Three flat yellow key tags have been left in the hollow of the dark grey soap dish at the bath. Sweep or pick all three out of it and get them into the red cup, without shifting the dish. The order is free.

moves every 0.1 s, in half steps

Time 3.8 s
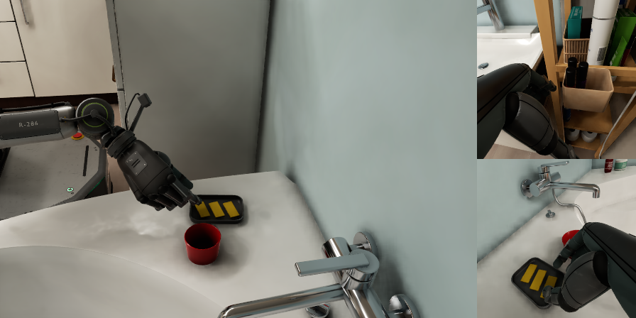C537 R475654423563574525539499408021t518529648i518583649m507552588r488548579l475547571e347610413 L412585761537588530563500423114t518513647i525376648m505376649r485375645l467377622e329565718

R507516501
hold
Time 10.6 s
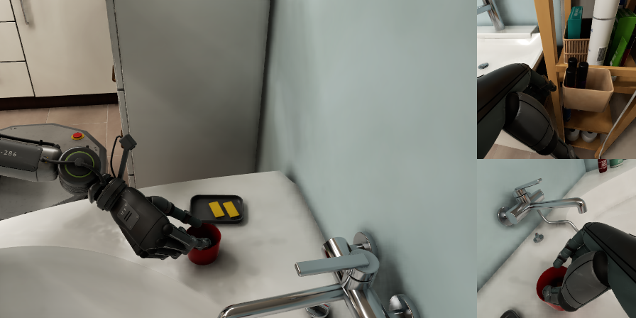C537 R480653393576558530537500407021t518529648i518583649m508552585r488550576l474547570e348599402 L412585761537588530563500423114t518513647i525376648m505376649r485375645l467377622e329565718

Rm499500503
R500496504
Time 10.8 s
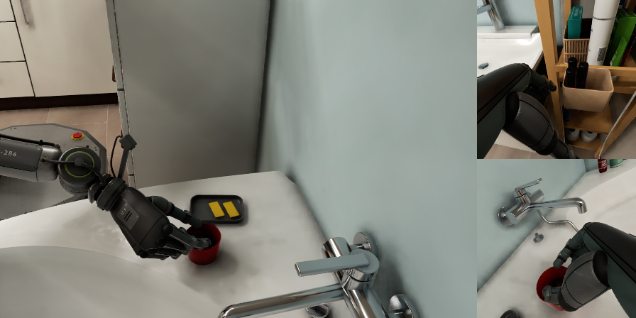C537 R480653393576558530537500407021t518529648i518583649m507552586r488549577l474547570e348599402 L412585761537588530563500423114t518513647i525376648m505376649r485375645l467377622e329565718

R503486523495498503500m500500502r500499501
R507476548489496506500m500500502
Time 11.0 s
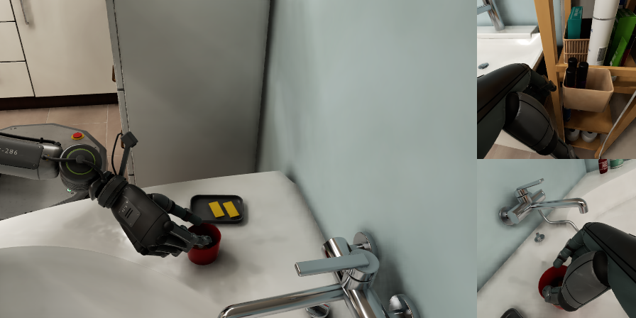C537 R481652395575559530538499407021t518529648i518583649m507552587r488548578l474547570e348599402 L412584761537588530563500423114t518513647i525376648m505376649r485375645l467377622e329565718

R512478579487496509500
R514490601490498515500m500500501
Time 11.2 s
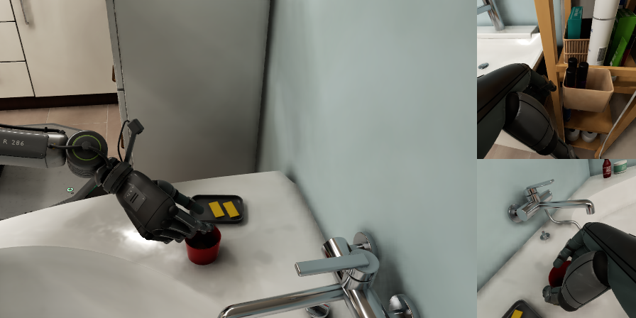C537 R481650400574561528538496408021t518529648i518583649m507552588r488548578l474547570e349600403 L412584761537588530563500423114t518513647i525376648m505376649r485375645l467377622e329565718

R515508612492500520500
R515520607496502522500
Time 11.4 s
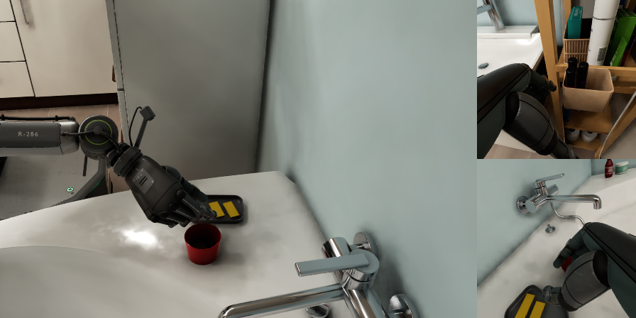C537 R483651412569567526538496408021t518529648i518583649m508552588r488548578l474547570e351605407 L412585761537588530563500423114t518513647i525376648m505376649r485375645l467377622e329565718

R516532591499502523500
R513534568499504521500
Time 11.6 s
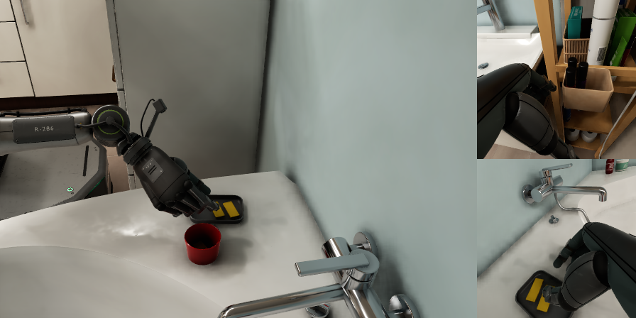C537 R484654420564572525537498407021t518529648i518583649m508552588r488548578l474547570e354611414 L412585761537588530563500423114t518513647i525376648m505376649r485375645l467377622e329565718

R506524537498502514500
R501512515
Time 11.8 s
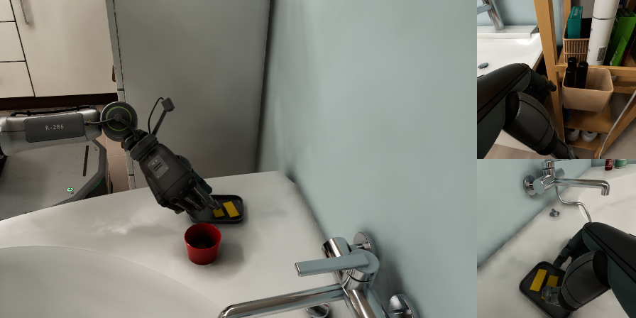C537 R485656423562575524537499407021t518529648i518583649m508552588r488548578l474547570e357614418 L412585761537588530563500423114t518513647i525376648m505376649r485375645l467377622e329565718

R499502503501500502500
hold
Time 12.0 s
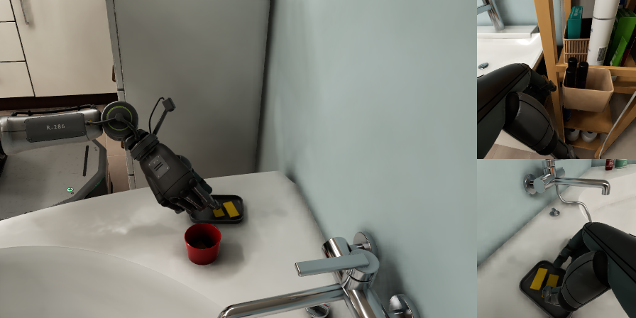C537 R485657423561575524537499407021t518529648i518583649m508552588r488548578l474547570e357614419 L412585761537588530563500423114t518513647i525376648m505376649r485375645l467377622e329565718

hold
R505512502
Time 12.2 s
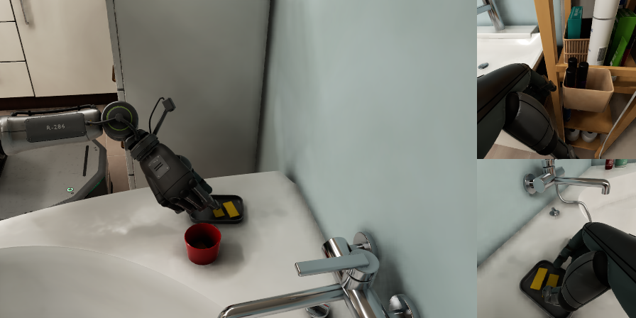C537 R485657423561575524537500407021t518529648i518583649m508552588r488548578l474547570e357614419 L412585761537588530563500423114t518513647i525376648m505376649r485375645l467377622e328565718

R513524504500502500500
R514532506
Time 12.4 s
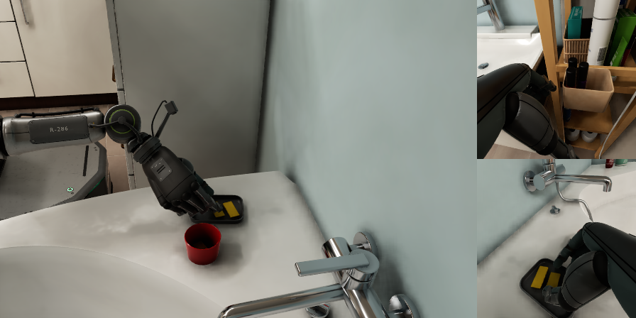C537 R486660424561575524536500407021t518529648i518583649m508552588r488548578l474547570e358616420 L411585761537588530563500423114t518513647i525376648m505376649r485375645l467377622e328565718

R512528505
R505524502
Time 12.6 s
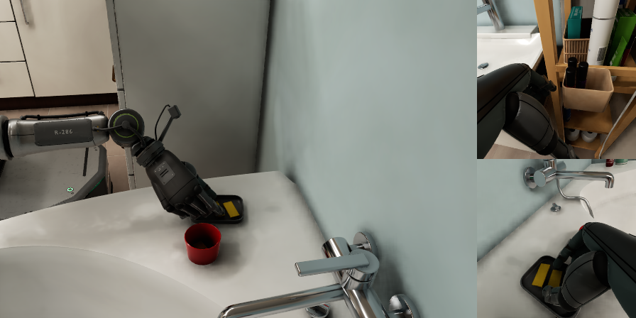C537 R487662424561575524536500407021t518529648i518583649m508552588r488548578l474547570e360617422 L412585761537588530563500423114t518513647i525376648m505376649r485375645l467377622e329565718

R500518500t500502500i500499500
R499510498t500505500i500496500
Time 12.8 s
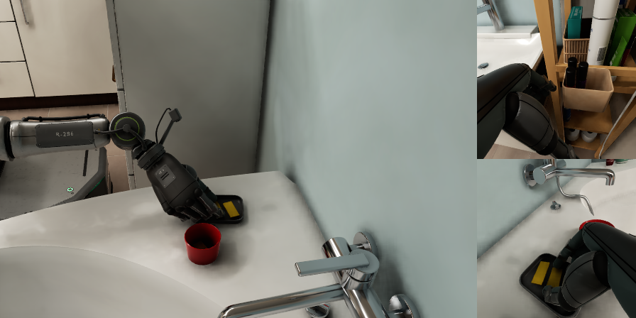C537 R487664425561575524536500407020t518530648i518583649m508552588r488548578l474547570e360618424 L412585761537588530563500423114t518513647i525376648m505376649r485375645l467377622e329565718

R499504498t500505500
R499502498t500505500i500496500
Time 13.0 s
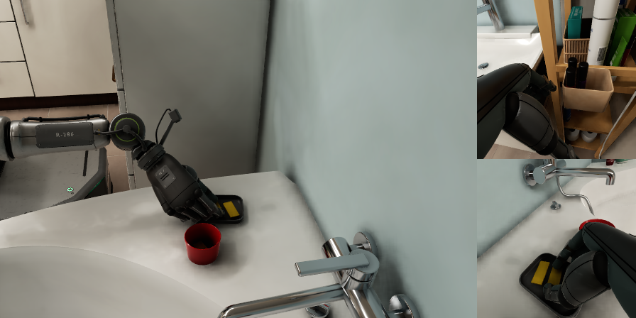C537 R487664424562575524536500407015t518533648i518580649m508552588r488548578l474547570e360618424 L412585761537588530563500423114t518513647i525376648m505376649r485375645l467377622e329565718

Rt500504500i500495500
Rt500502499i500497499
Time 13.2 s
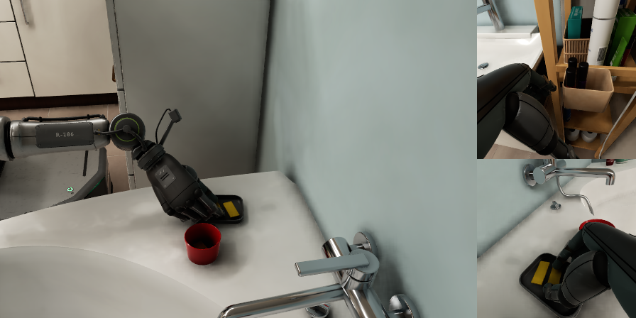C537 R487664424562575524536500407015t519533649i518580650m508552588r488548578l474547570e360618424 L411585761537588530563500423114t518513647i525376648m505376649r485375645l467377622e329565718

Rt500507498i501492498m500500498r500500498l501500499
Rt500513496i501488496m500500496r500500496l501500497
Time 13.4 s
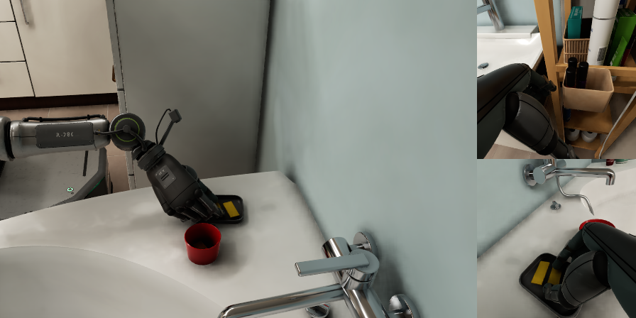C537 R487664424562575523536500407015t519533648i518580649m508552587r488548577l475547570e360618424 L412585761537588530563500423114t518513647i525376648m505376649r485375645l467377622e329565718

R497500499t500514496i501487496
R497492499m500500496r500500496l501501497
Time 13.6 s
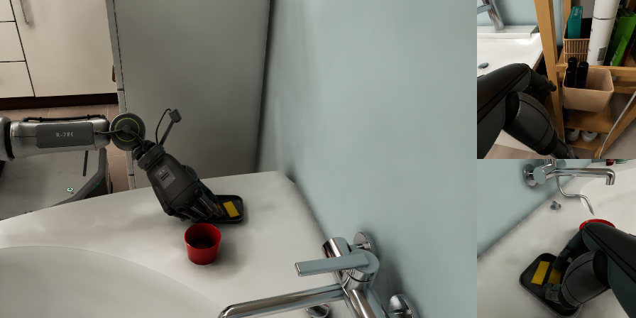C537 R487664424562575523536500407015t519533648i518580649m508552585r488548575l475547568e360618424 L412585761537588530563500423114t518513647i525376648m505376649r485375645l467377622e329565718

R498482496m500500496r500500497l501501497
R495462487502498490500t501512497i502489497m500500496r500500497
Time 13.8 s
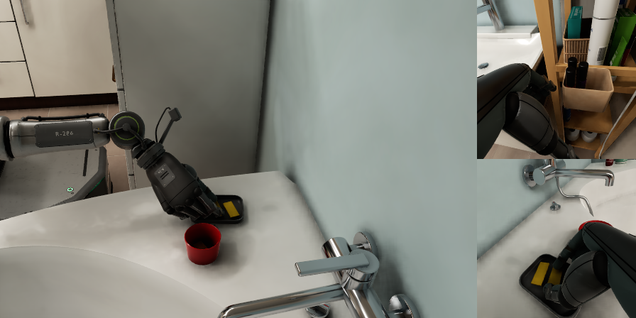C537 R487662424562575523536500407015t518533648i518580649m508552582r488548573l475548566e360618423 L412585761537588530563500423114t518513647i525376648m505376649r485375645l467377622e329565718

R491448471502496483500t500508499i501493499m500500496r500501497l500500497
R482442440503494476500t500506499i501494499m500500496r500501497
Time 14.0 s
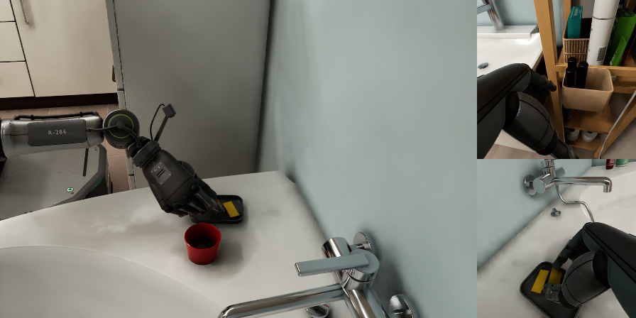C537 R487659422565572524536499407015t518533648i518580649m508552580r488548571l475548564e358616420 L412585761537588530563500423114t518513647i525376648m505376649r485375645l467377622e329565718

R476444411505494475500l500501498
R471458389506498477500t501506498i501493498m500501498r499501498
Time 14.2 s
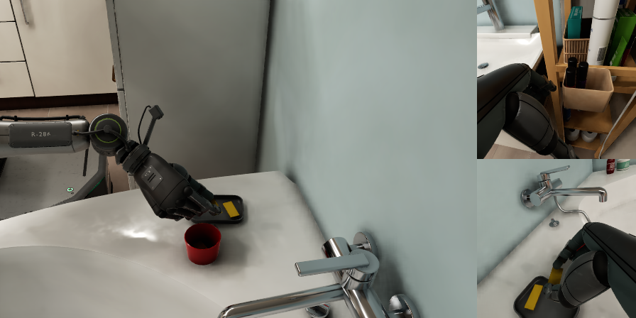C537 R485653415569567526538497408015t518533648i518580649m508552577r489549570l475548563e354610413 L412585761537588530563500423114t518513647i525376648m505376649r485375645l467377622e329565718

R470474382509500482500r499502499l500501499
R473492392509504486500
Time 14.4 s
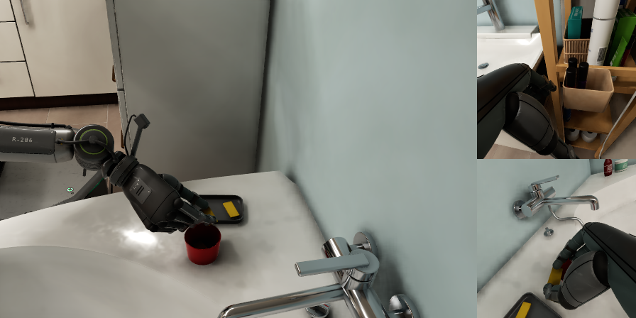C537 R482650402574561529538497408016t518532648i518580649m508553577r488550569l474549562e350603406 L411584761537588530563500423114t518513647i525376648m505376649r485375645l467377622e328565718

R478504410511504490500i500494499m500500501
R484508443t500507499
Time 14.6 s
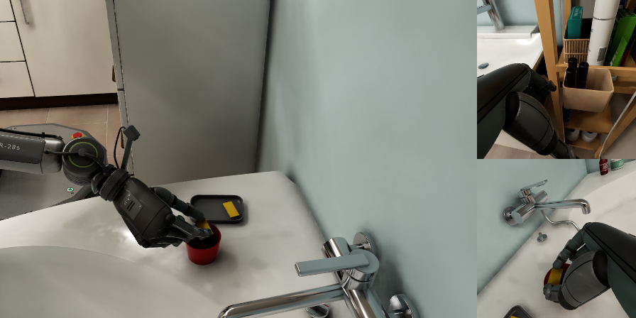C537 R481651395576558530537499407016t518533648i518580649m508553577r488550569l474549562e348599402 L411584761537588530563500423114t518513647i525376648m505376649r485375645l467377622e329565718

R493504474504502498500
hold
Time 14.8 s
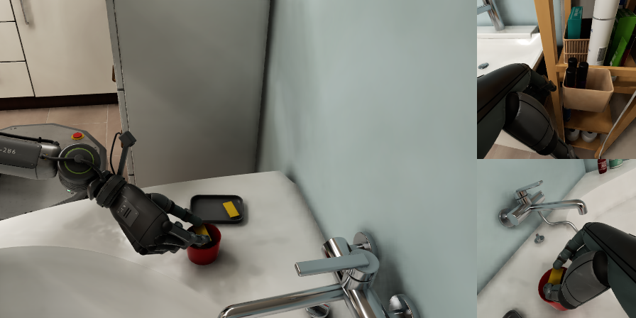C537 R480651393576557530537500407016t518533648i518580649m508553577r488550569l474549562e348598401 L412584761537588530563500423114t518513647i525376648m505376649r485375645l467377622e329565718

R497498499500502500500
hold
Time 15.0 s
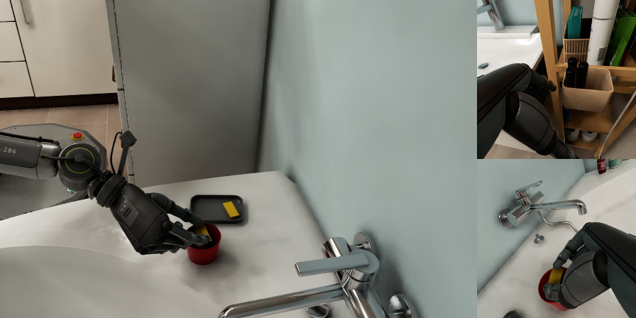C537 R480651393576557530536500407016t518533648i518580649m508553577r488550569l474549562e348598401 L412585761537588530563500423114t518513647i525376648m505376649r485375645l467377622e329565718

hold
R498504501
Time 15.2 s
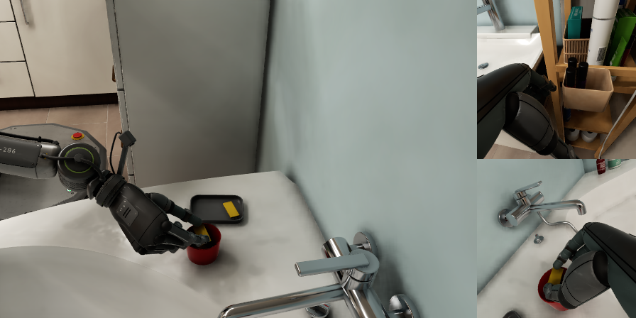C537 R480651393576557529536500407016t518533648i518580649m508553577r488550569l474549562e348598401 L412585761537588530563500423114t518513647i525376648m505376649r485375645l467377622e329565718

R499508503i501494499l500500501
R498510501t500503499i501496499m500500502r500499502l501499502
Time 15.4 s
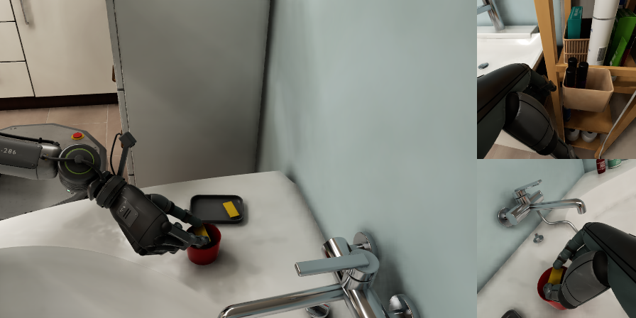C537 R480652393576557529536500407016t518533648i518581649m508553577r488550569l474549563e348598402 L412585761537588530563500423114t518513647i525376648m505376649r485375645l467377622e329565718

Rt500499500i501499500m500501505r500498505l500499502
Rt500496500i500501500m500500506r500499504l501498506
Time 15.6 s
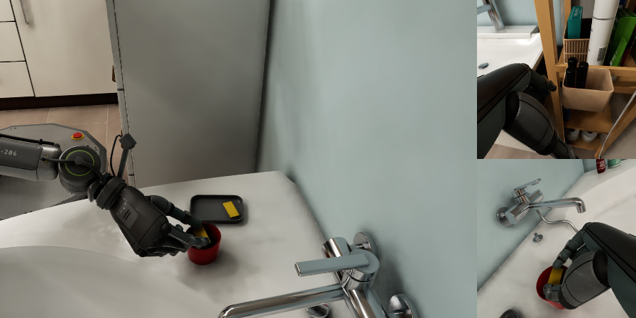C537 R480653393576557529536500407016t518532648i518580649m508553581r488549572l474548564e348599402 L412585761537588530563500423114t518513647i525376648m505376649r485375645l467377622e329565718

Ri500502500r501497505l500499504
Rm500500503r500498504l500500504
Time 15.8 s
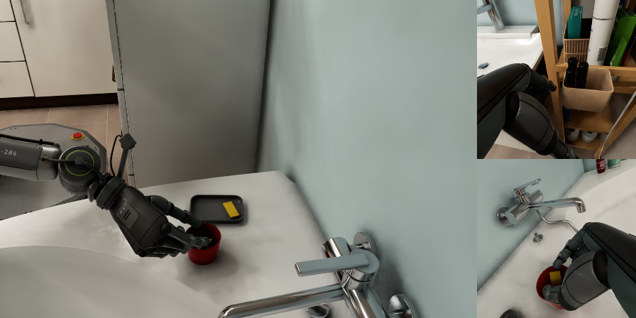C537 R480653393576557529536500407020t518530648i518582649m508553583r488547575l474547568e348599402 L412585761537588530563500423114t518513647i525376648m505376649r485375645l467377622e329565718

Rm500500503r500499503l501500502
Rl501500502
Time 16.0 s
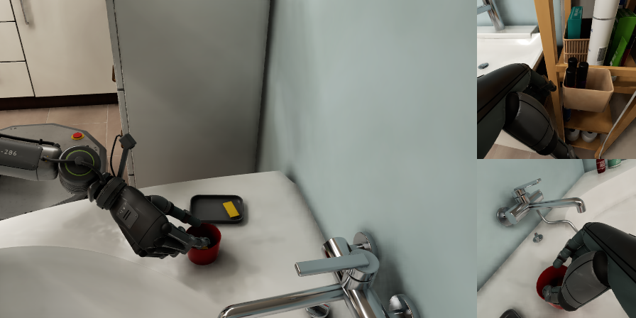C537 R480653393576557529536500407020t518529648i518582649m508553585r488547577l474547569e348599402 L412585761537588530563500423114t518513647i525376648m505376649r485375645l467377622e329565718

Rm499500502r500501502
Rm499500502l500500501
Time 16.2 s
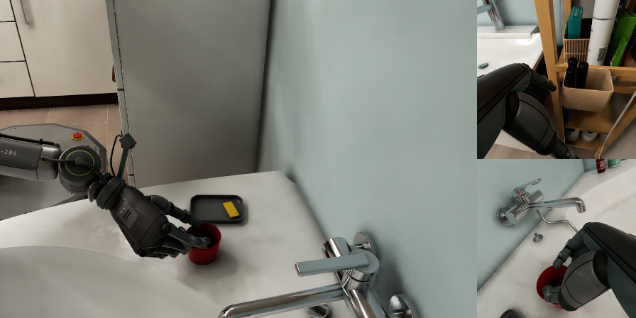C537 R480653393576557529536500407020t518529648i518582649m507553586r488547578l475547570e348599402 L412585761537588530563500423114t518513647i525376648m505376649r485375645l467377622e329565718

R502494508498500501500t500499500
R512482528493498504500m500499502
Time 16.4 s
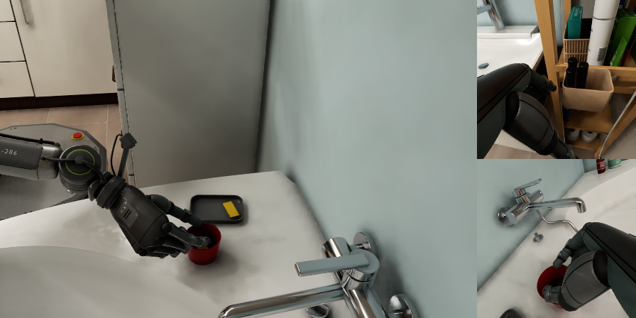C537 R480652394576558529536499407021t518529648i518583649m507552587r488547578l474547571e348599402 L412584761537588530563500423114t518513647i525376648m505376649r485375645l467377622e329565718

R524476555489496508500i499500500
R537480584487498514500
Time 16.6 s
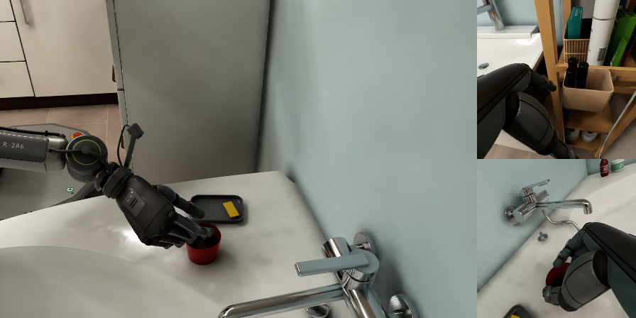C537 R483650399574561527537497407021t518529648i518583649m507552588r488548578l474547571e349600403 L412584761537588530563500423114t518513647i525376648m505376649r485375645l467377622e329565718

R546494605489500517500
R548510613492500524500
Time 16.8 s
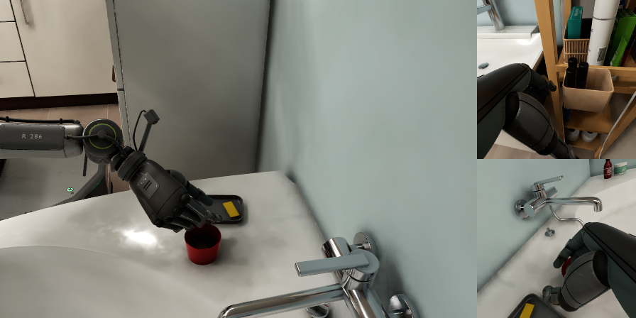C537 R487650409571566525537496407021t518529648i518583649m507552588r488548578l474547571e353604407 L412585761537588530563500423114t518513647i525376648m505376649r485375645l467377622e329565718

R546524605494500528500
R537532584495502530500
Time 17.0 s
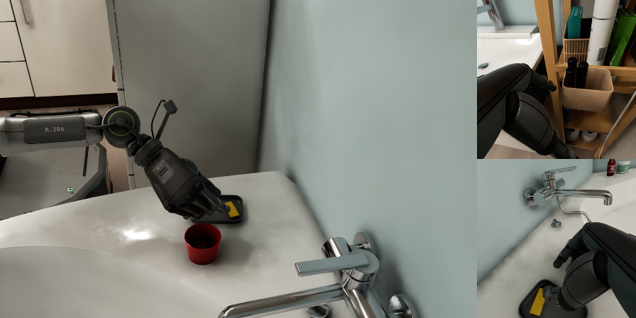C537 R491653418565573523537497407021t518529648i518583649m507552588r488548578l474547571e359610414 L412585761537588530563500423114t518513647i525376648m505376649r485375645l467377622e329565718

R527532560498502526500
R514520531
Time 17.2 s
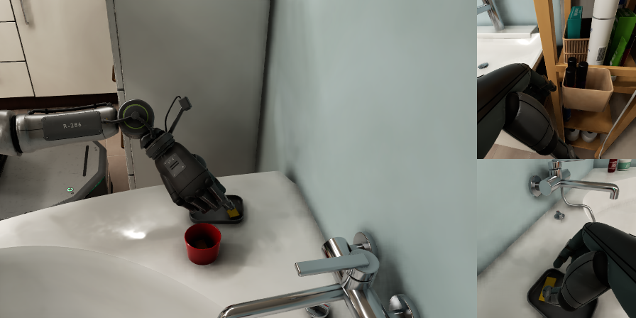C537 R492656422560577522536499407021t518529648i518583649m507552588r488548578l474547571e365614420 L412585761537588530563500423114t518513647i525376648m505376649r485375645l467377622e329565718

hold
R498500501
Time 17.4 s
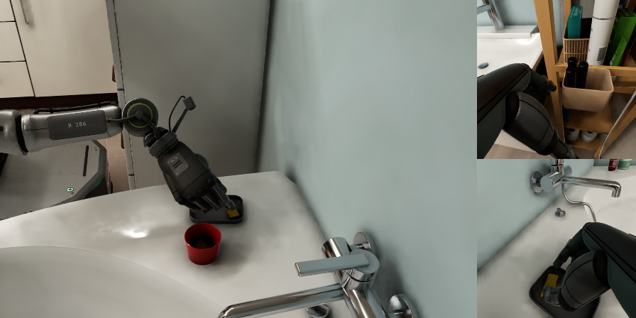C537 R493657424558579522536500407021t518529648i518583649m507552588r488548578l474547571e367615422 L412585761537588530563500423114t518513647i525376648m505376649r485375645l467377622e328565718

hold
hold
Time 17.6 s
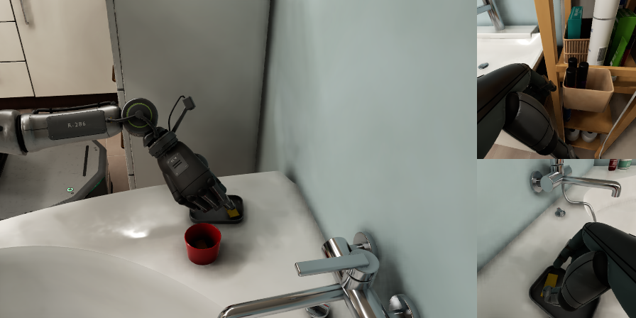C537 R493657424558578522536500407021t518529648i518583649m507552588r488548578l474547571e367615421 L411585761537588530563500423114t518513647i525376648m505376649r485375645l467377622e328565718

R507512501
R513526504
